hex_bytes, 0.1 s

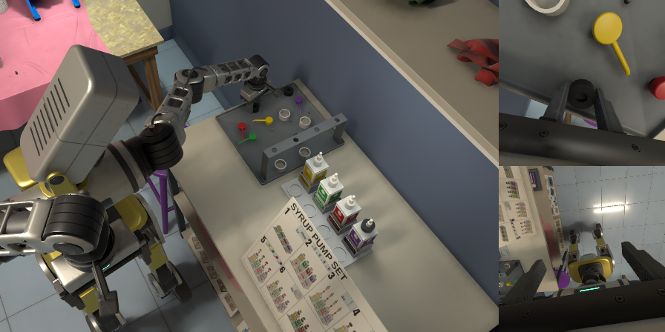R -191 716 233, 0 100 0, -79 0 -62, 110. L 71 1284 1073, 0 100 0, -72 0 -70, 36. Base. Camera 1302, 3 84 54, 100 -4 0

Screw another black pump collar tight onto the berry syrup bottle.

8008008008008008000008007F37F4800800800FF0800800800
